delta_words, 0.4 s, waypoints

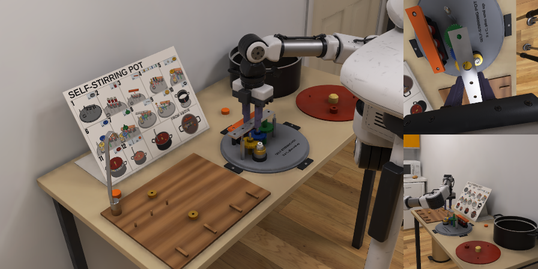R 107 695 1130, -1 100 -2, 73 -1 -69, 29. Base. Camera 835, -3 54 84, 100 6 0

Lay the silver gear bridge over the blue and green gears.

R right 24 down 4 away 47 tipaway 1 cw 1 tipright 1 close 10 B500500500
